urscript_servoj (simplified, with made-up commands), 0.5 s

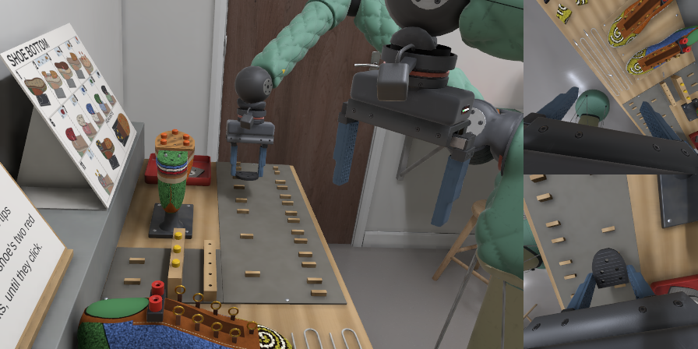R joints 30 125 -46 127 -64 57 -43, 430 -632 73, 11 12 -99, 76 -65 1, 56. L joints 115 14 -91 82 -67 98 -111, 769 -115 318, 0 0 -100, 0 -100 0, 110. Torso joints 529. Camera 1215 81 524, -70 -59 -40, -67 73 10
right: servoj([0.5292, 2.1861, -0.8108, 2.2221, -1.1255, 0.9924, -0.7433])
right: rq_move(125)
left: servoj([2.0025, 0.2472, -1.5901, 1.4325, -1.1694, 1.7081, -1.9315])
left: rq_move(0)
set_torso([0.529])

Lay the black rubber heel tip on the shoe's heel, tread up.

right: servoj([0.3660, 2.1193, -0.4435, 2.0729, -1.0771, 1.2387, -0.6542])
right: rq_move(132)
